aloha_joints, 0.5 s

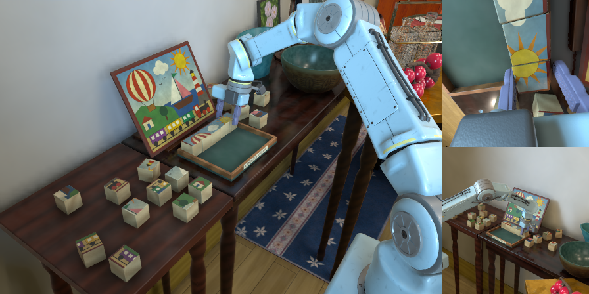R joints 43 57 26 72 -32 71 -129, 612 -279 41, 0 21 -98, 100 -2 0, 47. Torso joints 540. Base. Camera 104 513 595, 47 -68 -57, -82 -58 1
[0.756, 0.991, 0.451, 1.248, -0.558, 1.247, -2.256, 0.65, 0.540, 0.000, 0.000, 0.000]

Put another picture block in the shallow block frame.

[0.758, 0.969, 0.454, 1.250, -0.559, 1.271, -2.264, 0.67, 0.540, 0.000, 0.000, 0.000]
